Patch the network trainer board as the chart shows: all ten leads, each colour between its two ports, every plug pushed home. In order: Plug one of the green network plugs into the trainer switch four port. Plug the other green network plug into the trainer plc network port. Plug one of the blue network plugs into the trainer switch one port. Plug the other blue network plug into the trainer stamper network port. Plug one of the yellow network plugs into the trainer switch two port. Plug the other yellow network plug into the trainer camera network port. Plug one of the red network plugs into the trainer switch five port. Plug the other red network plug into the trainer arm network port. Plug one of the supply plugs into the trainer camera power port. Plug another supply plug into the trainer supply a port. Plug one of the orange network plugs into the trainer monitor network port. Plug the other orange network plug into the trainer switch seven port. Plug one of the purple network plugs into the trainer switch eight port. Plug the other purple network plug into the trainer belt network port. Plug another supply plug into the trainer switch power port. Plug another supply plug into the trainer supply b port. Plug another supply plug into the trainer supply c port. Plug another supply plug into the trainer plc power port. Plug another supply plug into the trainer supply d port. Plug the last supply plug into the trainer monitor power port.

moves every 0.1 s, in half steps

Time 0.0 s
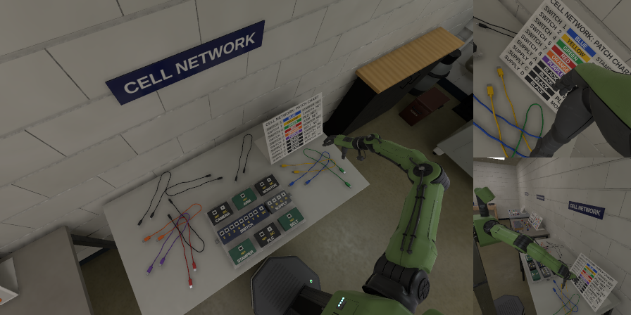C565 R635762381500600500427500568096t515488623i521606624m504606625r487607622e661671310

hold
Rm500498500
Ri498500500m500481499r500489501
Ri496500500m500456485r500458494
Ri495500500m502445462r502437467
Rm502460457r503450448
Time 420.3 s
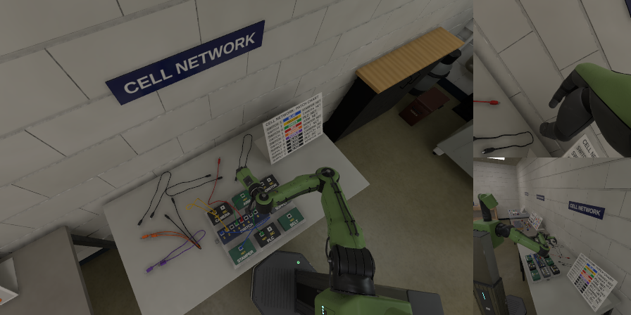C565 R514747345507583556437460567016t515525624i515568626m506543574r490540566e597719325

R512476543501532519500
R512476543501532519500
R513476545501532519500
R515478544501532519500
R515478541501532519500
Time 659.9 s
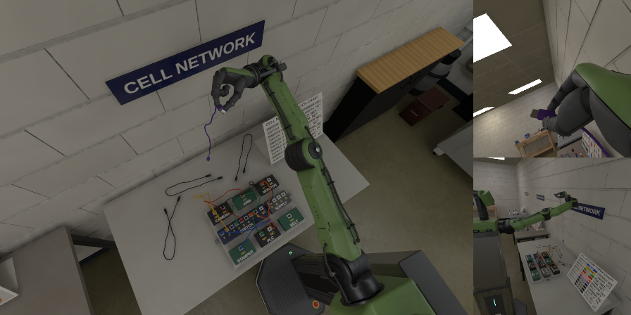C565 R497613343469512406422440518003t515534624i516559625m507545562r490544556e553651322

B472501466
R488500490 B485501482
B495501491
R480502489 B500501487
R489500494 B501501473
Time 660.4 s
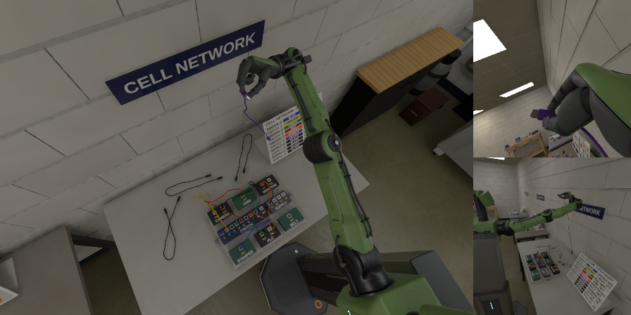C565 R509614351463512408423440523003t515534624i516559625m507545562r490544556e569651329

R507498503 B501501457
B500501445
R514498505 B500501436
R504498499 B500501431
B500501428
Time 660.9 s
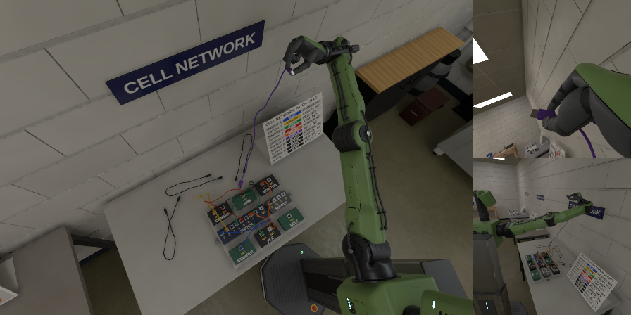C565 R545613374443512419431440540003t515534624i516559625m507545562r490544556e594651337

B500501428
R502500499 B501501432
B501501439
Rt502513496i502489496 B500501449
R495498496 B500501461
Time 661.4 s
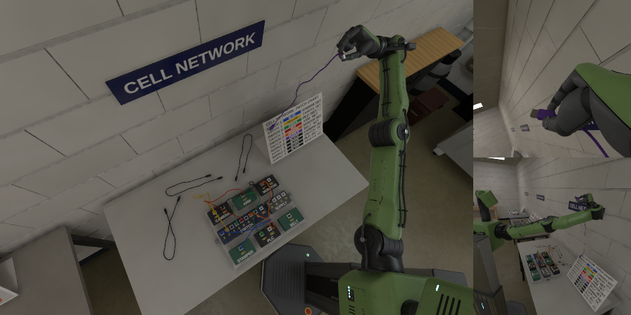C565 R583614387426512434442440555003t515534624i516559625m507545562r490544556e624651340

B500501476
R493498498 B501501490
R492500499
hold
hold
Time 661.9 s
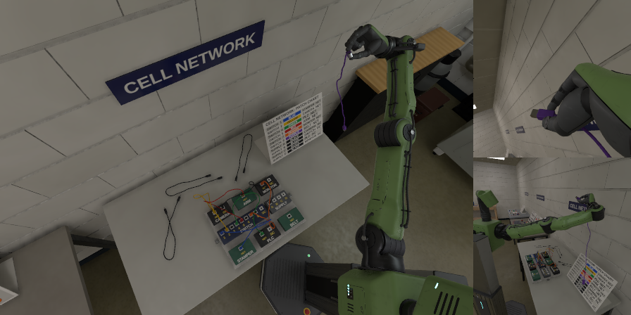C565 R587614388424512436443440556003t515534624i516559625m507545562r490544556e629651340

hold
hold
hold
hold
hold
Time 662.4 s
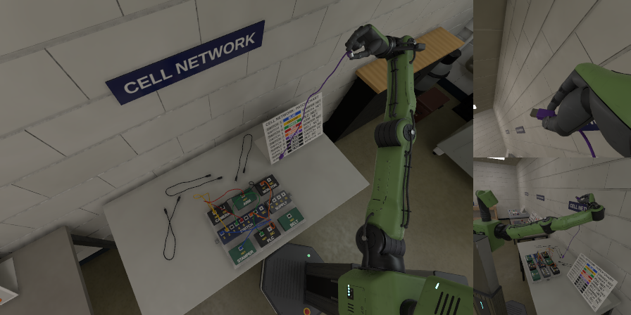C565 R587613388424512436443440556003t515534624i516559625m507545562r490544556e629651340

hold
hold
hold
hold
hold
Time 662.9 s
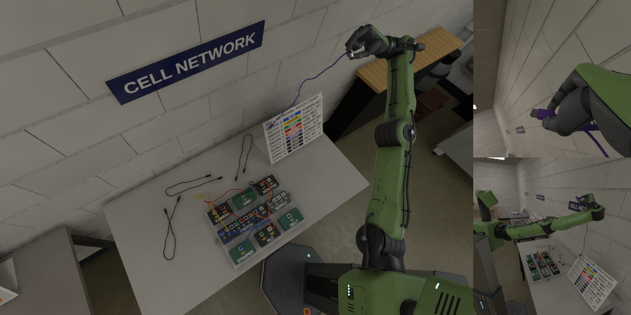C565 R587613388424512436443440556003t515534624i516559625m507545562r490544556e629651340

hold
hold
hold
hold
hold
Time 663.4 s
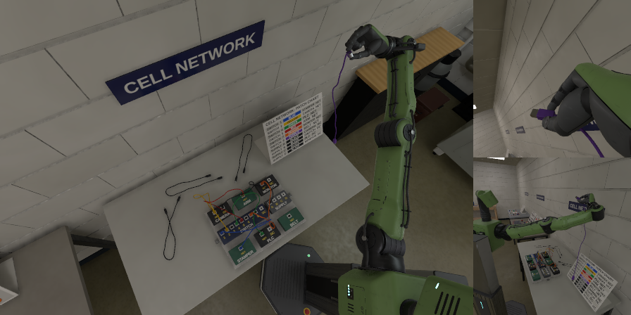C565 R587613388424512436443440556003t515534624i516559625m507545562r490544556e629651340

hold
Rt502513495
hold
hold
hold
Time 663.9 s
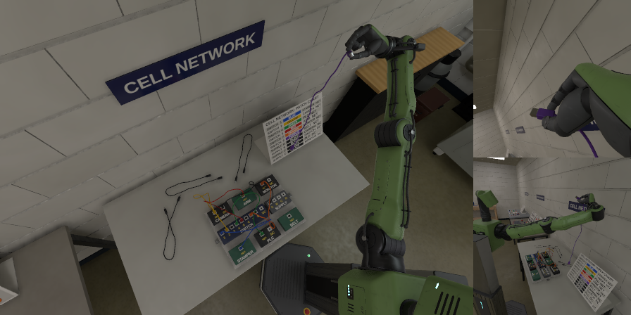C565 R587613388424512436443440556003t516535623i516560625m507545562r490544556e629651340

hold
hold
hold
hold
hold
